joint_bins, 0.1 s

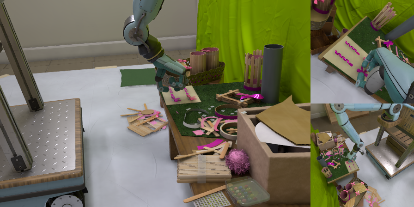R joints 13 76 6 129 -2 -58 -13, 676 -71 23, -5 0 -100, 100 2 -5, 7, tips 18 31 106, 18 63 107, 7 43 74, -10 40 66, -21 39 60. Torso joints 323. Camera 429 -1150 458, 16 91 -39, 98 -20 -5

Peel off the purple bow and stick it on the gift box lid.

128 130 128 126 128 128 128 20 128 128 128 128 128 128 128 128 128 128 128 128 128 128 128 128
